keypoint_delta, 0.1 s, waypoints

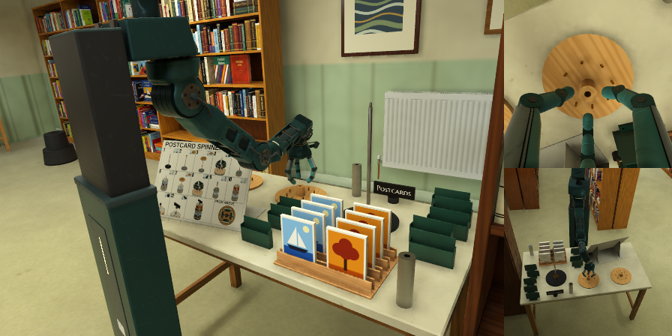R 150 531 1378, 0 100 0, 7 0 -100, 50, tips 0 -33 153, 29 17 153, -29 16 152. Base. Camera 1333, -3 32 95, 100 8 0

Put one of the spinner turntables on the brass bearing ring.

R500530498502499488500501516t500508498i490494497m509495498 B500500500
